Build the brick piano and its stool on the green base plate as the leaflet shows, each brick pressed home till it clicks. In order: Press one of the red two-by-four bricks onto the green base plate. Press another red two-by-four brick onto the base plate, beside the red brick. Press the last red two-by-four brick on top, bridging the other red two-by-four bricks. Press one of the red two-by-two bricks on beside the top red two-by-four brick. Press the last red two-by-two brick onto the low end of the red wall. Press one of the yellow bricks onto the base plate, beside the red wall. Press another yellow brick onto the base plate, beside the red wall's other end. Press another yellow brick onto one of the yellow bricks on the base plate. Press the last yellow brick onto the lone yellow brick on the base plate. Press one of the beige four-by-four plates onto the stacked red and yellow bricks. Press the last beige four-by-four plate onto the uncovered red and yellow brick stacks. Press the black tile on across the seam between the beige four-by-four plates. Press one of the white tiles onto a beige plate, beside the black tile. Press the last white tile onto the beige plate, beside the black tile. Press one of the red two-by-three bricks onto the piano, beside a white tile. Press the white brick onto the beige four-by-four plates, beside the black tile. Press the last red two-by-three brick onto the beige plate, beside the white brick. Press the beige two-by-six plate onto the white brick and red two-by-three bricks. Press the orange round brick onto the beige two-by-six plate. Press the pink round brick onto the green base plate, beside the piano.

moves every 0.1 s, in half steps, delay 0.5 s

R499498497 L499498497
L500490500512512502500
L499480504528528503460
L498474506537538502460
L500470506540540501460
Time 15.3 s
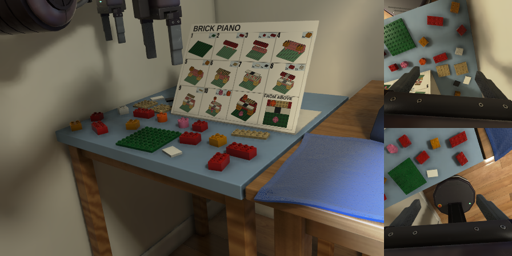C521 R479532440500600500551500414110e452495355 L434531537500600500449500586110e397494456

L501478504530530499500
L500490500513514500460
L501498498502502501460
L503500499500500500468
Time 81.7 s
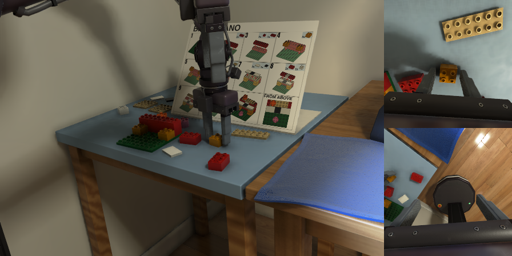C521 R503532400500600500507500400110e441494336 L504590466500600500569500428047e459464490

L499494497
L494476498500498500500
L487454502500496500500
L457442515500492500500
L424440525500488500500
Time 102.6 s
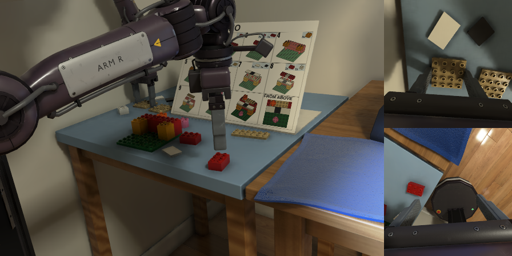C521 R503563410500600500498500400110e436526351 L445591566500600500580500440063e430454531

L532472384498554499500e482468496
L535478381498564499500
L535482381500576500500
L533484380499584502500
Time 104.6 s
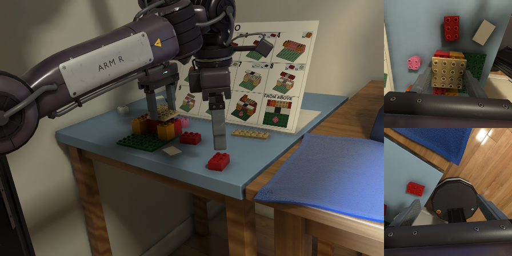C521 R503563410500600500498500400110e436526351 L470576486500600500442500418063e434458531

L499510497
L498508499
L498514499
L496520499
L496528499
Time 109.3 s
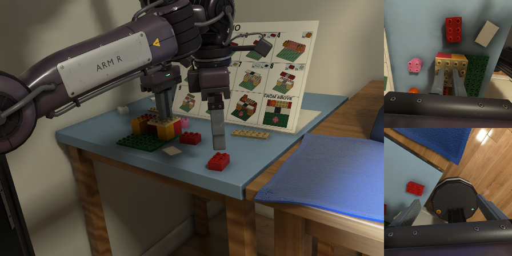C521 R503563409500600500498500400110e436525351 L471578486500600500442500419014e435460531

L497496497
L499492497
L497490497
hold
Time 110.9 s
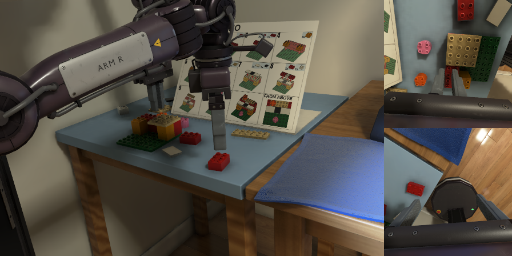C521 R503563410500600500498500400110e436526351 L463575500500600500440500420014e429448531

L512514597500504500537
L511510580
L509506556501502498500
L506504534
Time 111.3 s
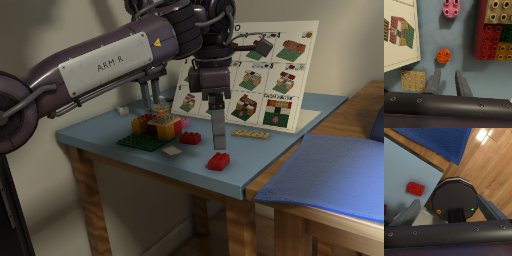C521 R503563410500600500498500400110e436526351 L457580525500600500436500423035e426441531

L501500515
L499498504502500501500
hold
hold
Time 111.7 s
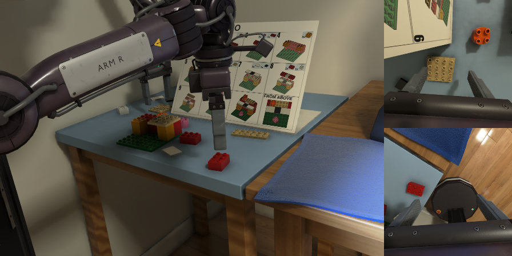C521 R503563410500600500498500400110e436526351 L460583546500600499434499425079e428446531

L499512497
L499524497
L499530497
L499528497
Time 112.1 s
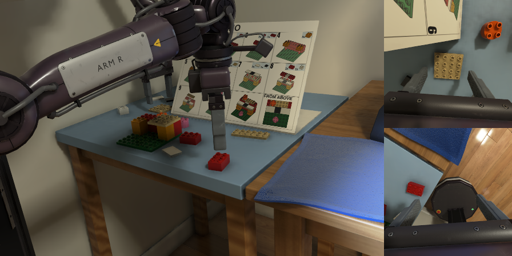C521 R503563410500600500498500400110e436526351 L460583548500600500433500426079e428447531

L499520497
L498512499500500500460
L498504499500500500460
L499500497500500500460
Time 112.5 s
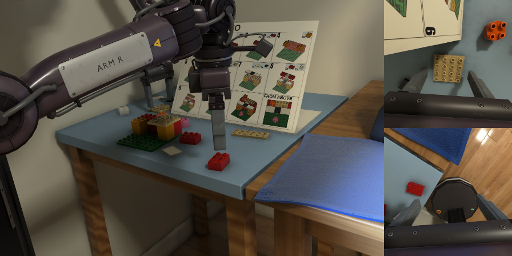C521 R503563410500600500498500400110e436526351 L461587548500600500433500426079e429449531

hold
L499498497500500500460
L498498499500500500490
L497496497501500498490
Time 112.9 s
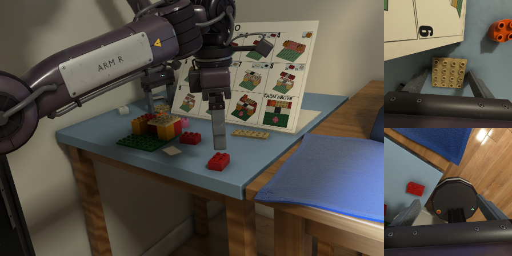C521 R503563410500600500498500400110e436526351 L461591548500600500433500425079e431453531

L487480489501500498490
L474464477500498500500
L458454450500496500500
L449452420500496500500
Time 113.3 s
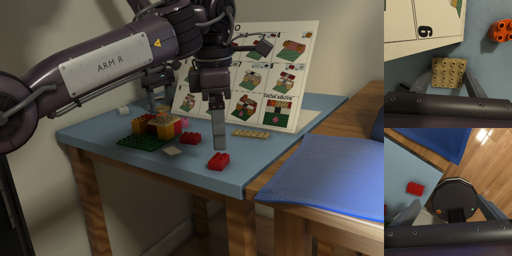C521 R503563410500600500498500400110e436526351 L461591548500600500433500425063e431454531

L464456393500492500500
L488464378500490500500
L504472373500492500500e490494499
L512476375499492502500
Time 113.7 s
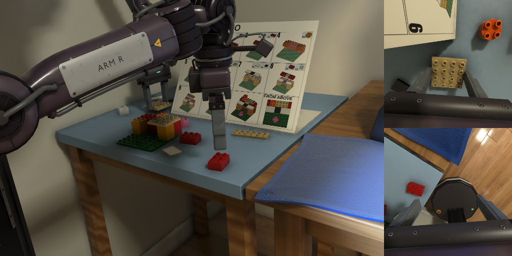C521 R503563410500600500498500400110e436526351 L456585543500600500434500425063e428445531

L514482389499494502500
L512490407500496500500
L509500434
L505508460498498499500
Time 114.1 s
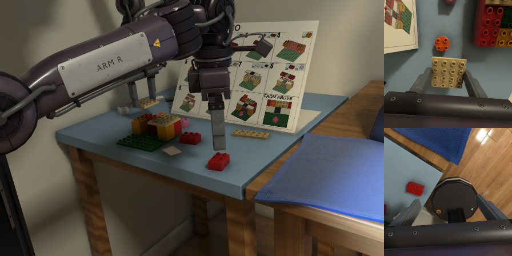C521 R503563410500600500498500400110e436526351 L451578521500600501439501421063e425438530

L500506481
hold
hold
hold
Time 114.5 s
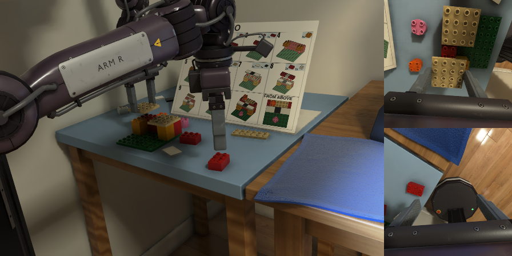C521 R503563410500600500498500400110e436526351 L455575499500600500442500419063e426441531

L501504496
L506510496
L506510496
L503510499
L499508497500502500500
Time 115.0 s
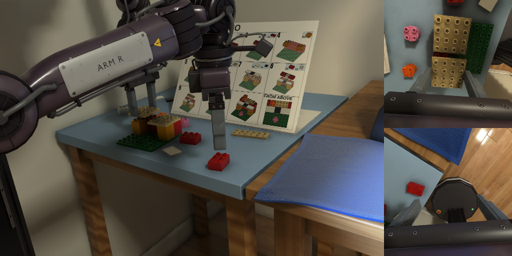C521 R503563410500600500498500400110e436526351 L455576496500600500442500418063e427445531

L499508497
L499514497
L499522497
L498530499
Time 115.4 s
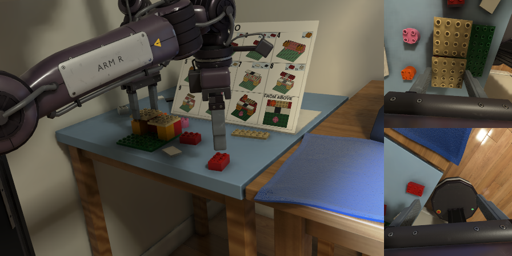C521 R503563410500600500498500400110e436526351 L456578495500600500442500418063e428447531

L498534499
L498530499
L496522499
L496508499
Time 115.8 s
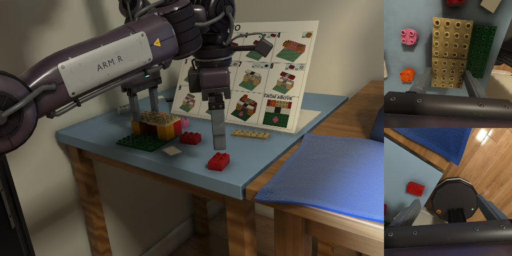C521 R503563410500600500498500400110e436525351 L456579495500600500442500419063e429449531

L496498499
L496496499
hold
L497496497
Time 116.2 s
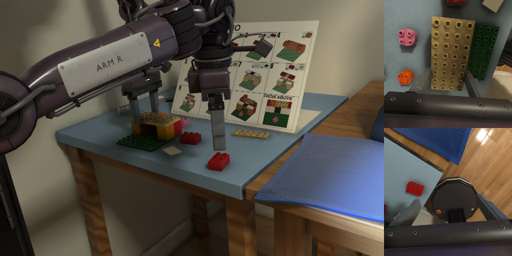C521 R503563410500600500498500400110e436525352 L456582495500600500442500419063e430451531

hold
hold
hold
L500500500500500500510
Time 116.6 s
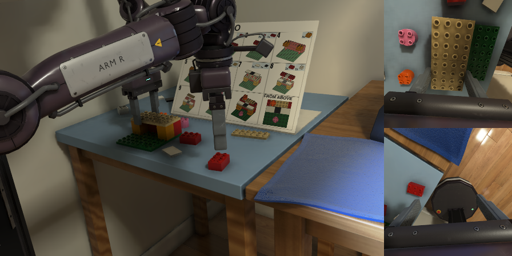C521 R503563410500600500498500400110e436526352 L456582495500600499442499419063e429450531

L498502499500500500508
hold
hold
hold
hold
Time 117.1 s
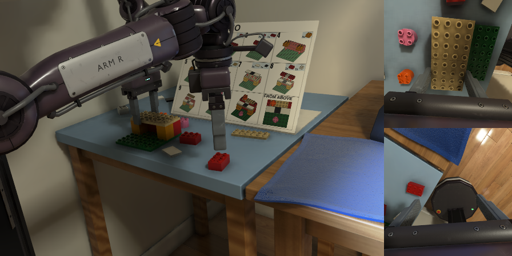C521 R503563410500600500498500400110e436526351 L456581495500600500442499419063e430450531

hold
hold
hold
L501494498
L501476498
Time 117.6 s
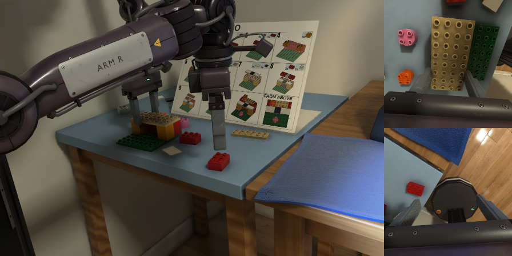C521 R503563410500600500498500400110e436526351 L456582495500600500442500419063e430450531

L499462497
L497470497
hold
hold
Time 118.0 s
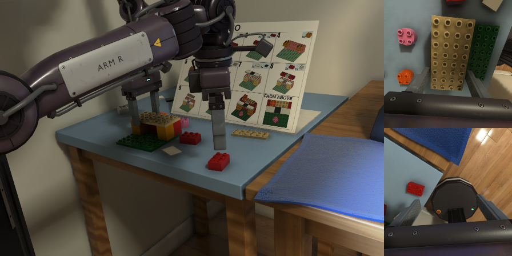C521 R503563410500600500498500400110e436526351 L456582495499600500442499419071e430451531

L500500500500500500460
L499500497500500500460
L499498497500500500460
hold
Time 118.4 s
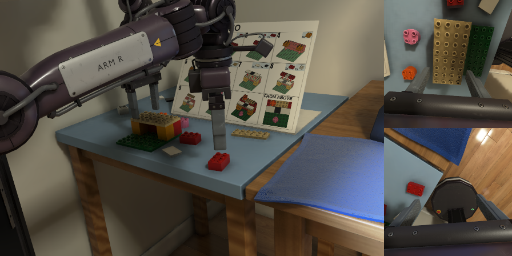C521 R503563410500600500498500400110e436526351 L456576495500600500442499419071e428446531

hold
hold
hold
hold
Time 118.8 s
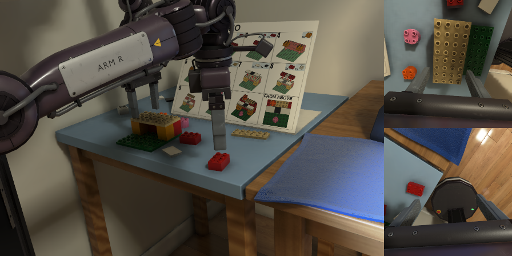C521 R503563410500600500498500400110e436526351 L456576495499600500442499419071e428446531

L498500499501500498460
L498500499501500498472
hold
L499498497
L498498499
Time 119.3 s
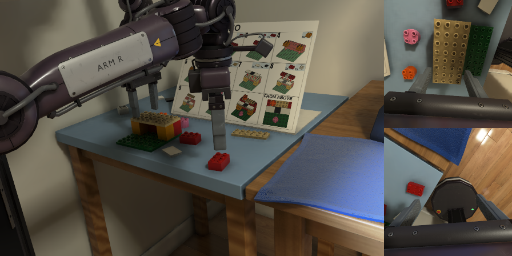C521 R503563410500600500498500400110e436526351 L456576495499600499442499419057e428446531

L496502505
L492508510
L494514506
L497520501
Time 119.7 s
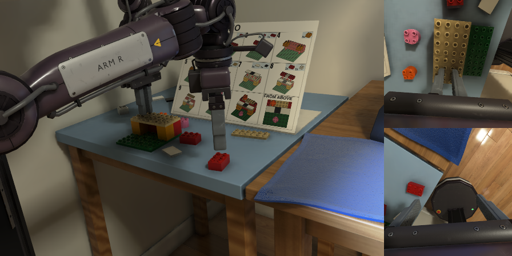C521 R503563410500600500498500400110e436526351 L456576495500600500442500419014e428446531

L499524497
L499532497
L499532497499500502500
hold
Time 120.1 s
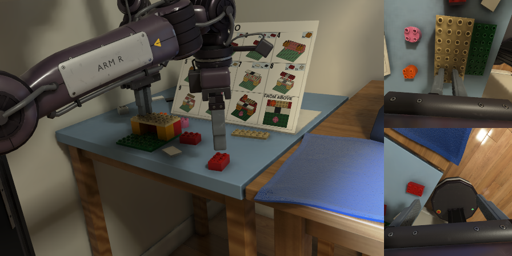C521 R503563410500600500498500400110e436526351 L456578497500600500442500419014e428446531

L499522497
L499510497
L499500497
L499492497
